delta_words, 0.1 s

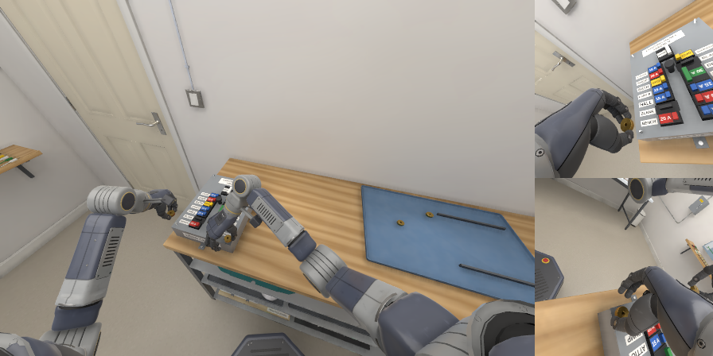R -148 587 300, 0 100 0, -84 0 -54, 41, tips 14 16 125, 24 71 125, 6 71 125, -10 40 66, -22 40 58. L -348 528 381, 0 100 0, 5 0 -100, 17, tips 15 -30 124, 24 -63 125, 6 -63 125, -10 -43 56, -22 -42 51. Base. Head -3 43. Camera 671, 0 68 73, 100 0 0

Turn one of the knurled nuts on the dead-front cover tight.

R left 8 near 10 tipaway 0 close 15t501509499i500500500m500500500r500500500l500500501 L right 0 close 14t502489497i499507498m500505499r500501500l500500500 B500500500
